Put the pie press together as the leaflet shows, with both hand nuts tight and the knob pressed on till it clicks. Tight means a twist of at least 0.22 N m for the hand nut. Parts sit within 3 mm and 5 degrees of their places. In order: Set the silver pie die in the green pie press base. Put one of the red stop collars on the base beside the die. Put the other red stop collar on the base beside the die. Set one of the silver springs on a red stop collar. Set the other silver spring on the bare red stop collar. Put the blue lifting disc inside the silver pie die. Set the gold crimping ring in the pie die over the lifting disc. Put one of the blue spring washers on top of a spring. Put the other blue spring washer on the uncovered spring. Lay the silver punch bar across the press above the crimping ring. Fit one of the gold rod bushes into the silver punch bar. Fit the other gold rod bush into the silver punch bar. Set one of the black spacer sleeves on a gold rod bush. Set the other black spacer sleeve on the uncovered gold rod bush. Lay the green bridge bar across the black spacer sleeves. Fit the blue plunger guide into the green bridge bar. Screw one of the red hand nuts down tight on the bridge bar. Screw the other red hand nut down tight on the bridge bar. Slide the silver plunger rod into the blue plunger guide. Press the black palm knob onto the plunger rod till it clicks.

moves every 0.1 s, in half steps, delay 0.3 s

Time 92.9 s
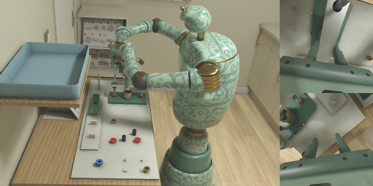C529 R477703689488597478412500548050e539648747 L495711647503600500503500400039e513665578

L500506498
L500506498
L500504500500500500516
L502502500
hold
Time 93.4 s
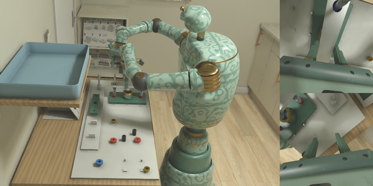C529 R477703689488597478412500548050e539648747 L495712647503600500503500400039e513666578

hold
hold
hold
R504494488 L500486500
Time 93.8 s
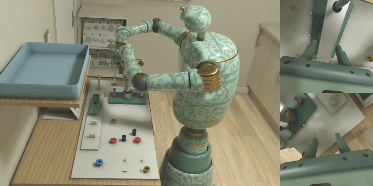C529 R477703689488597478412500548050e539648747 L495713647503600500503500400055e513666578

R506486474 L502472494
R511472450 L506464472500500498500
R517460430 L513464444500502496495
R521452410 L517468414500504496500
R523450404 L519476394500506494500
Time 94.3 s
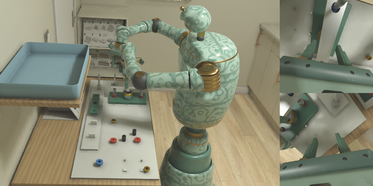C529 R478701685488597478412500548050e538648747 L496709646503600500503500400055e513664577

R523450402e452470452 L521480386500506494500e501492390
R521452400e451468443 L523480384498506494500e511494388
R521462396 L523480386498506494500
R519476392 L523480386498506492500
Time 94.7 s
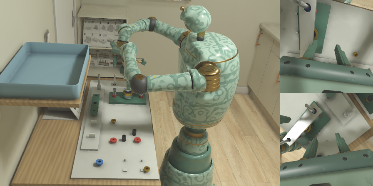C529 R482691667488597478412500548050e531644740 L499703628506600500500500400050e510660561

R515494390 L523484384498506492500
R513510390 L523488382498506492500
R511526390 L523496382498506494500
R507536394 L523502382498506494500e559506405
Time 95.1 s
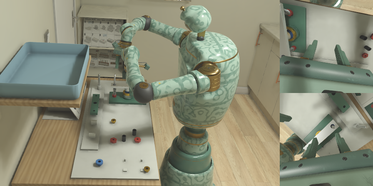C529 R486685645488597479412500548050e520639727 L503699605510600500496501400050e514659538

R501544398 L523512384498506494500e567514411
R495550402 L523518386498506494500e573514417
R489556404 L523522386498506494500e577512427
R485562406 L523528386496506494500
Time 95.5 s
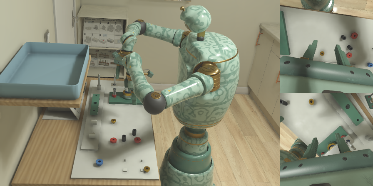C529 R488690623489597479412500548050e510640708 L508698581513599500492501400050e524658517

R477566410 L521528386496506494500
R475568414 L521528386498506494500
R473564422496500502500 L523528386498506494500
R477558430 L523528386498506494500
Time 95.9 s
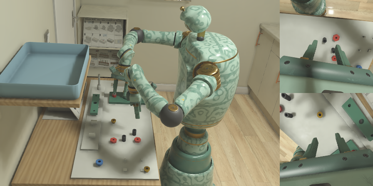C529 R485702603489597479412500548050e506647688 L512704557517599498488500401050e540661501

R483542450 L521526388498506494500
R488526470 L521526388498506496500
R492512488 L521526388498506496500
L523526390496506496500
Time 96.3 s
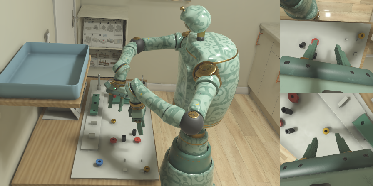C529 R480715587489597478412501548050e507655670 L516709534521598497484501401050e559661490

L521524398498504496500
L517522408498504496500
L513514432
L508508458498502498500
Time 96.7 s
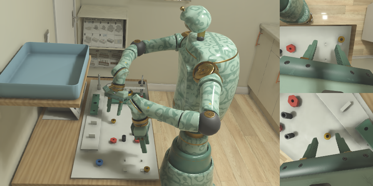C529 R479717584488597477412501548050e508657665 L521715511524597495480500402050e573657486

L504502482
hold
hold
hold
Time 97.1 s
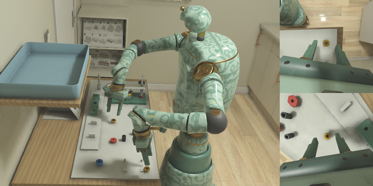C529 R479717584488597477412501548050e508658665 L523718498526596495478501402050e579654484

R502512500
R502528500500498500500
R504544500
R504550500 L500500500
R502542500
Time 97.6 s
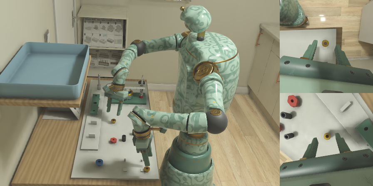C529 R479718584488597477412501548050e508658665 L523718498526596494478500402050e579654484

R502526500
hold
R500502502
hold
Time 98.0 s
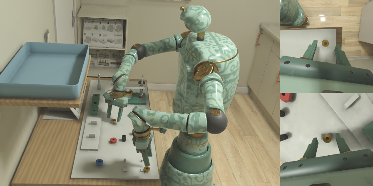C529 R479728584489597477412501547050e509664664 L523718498526596494478500402050e579654484

R500500502500500500465
hold
hold
hold
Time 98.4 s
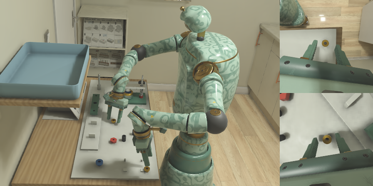C529 R479729584488597477412500547050e509664664 L523718498526596494478500402050e579654484

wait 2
R502486500
R502470502
R500448518500504500500
R500432538500510500500
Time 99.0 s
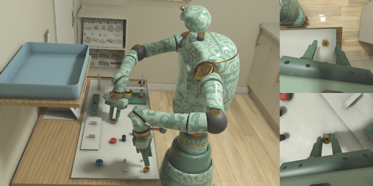C529 R479729584488597477412500547025e509664664 L523718498526596494478500402050e579654484

R499424562500516500500
R499422580502520498500
R499424590502520498500
R499424590502520498500
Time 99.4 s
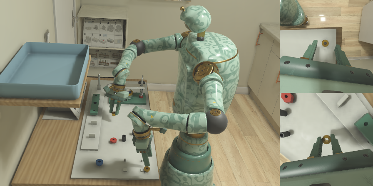C529 R479718589487597478414500551025e507659669 L523718498526596494478500402050e579654484

R497424590502522498500
R497422592502522500500
R499424590502522500500
R499426590502522498500
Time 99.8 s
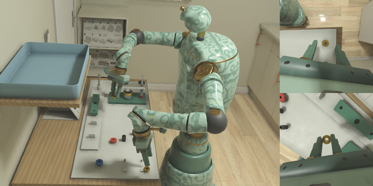C529 R479702607484597480423500563025e505649686 L523718498526596494478500402050e579654484

R499430594500524498500
R499442596500522500500
R499466592502522500500
R499494582502518498500
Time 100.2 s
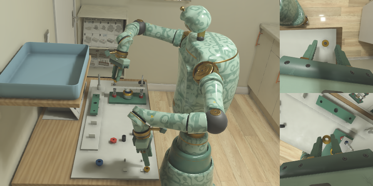C529 R479687625482597483434500575025e509639703 L523718498526596494478500402050e579654484

R499510560502514498500
R500514538500508500500
R500508518
hold
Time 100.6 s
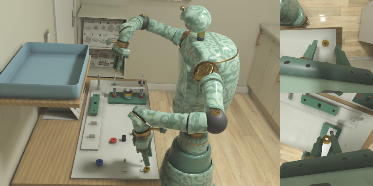C529 R478682643479597486445500583025e515635717 L523718498526596494478500402050e579654484

hold
hold
R494508496
R490516494
R492524494
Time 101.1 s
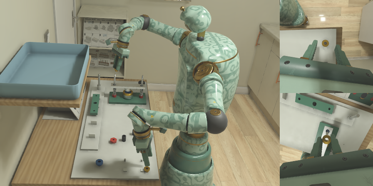C529 R478683647479597486447500585025e517636721 L523718498526596494478500402050e579654484

R498526498
R500528500
R500534500
R502546500
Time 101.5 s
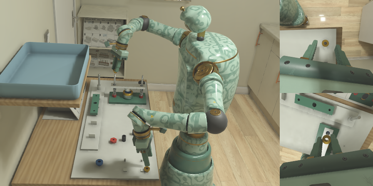C529 R477686646479597487447500585025e516638720 L523718498526596494478500402050e579654484

R502554500
R502556500
R502552498498500500500
R502540498
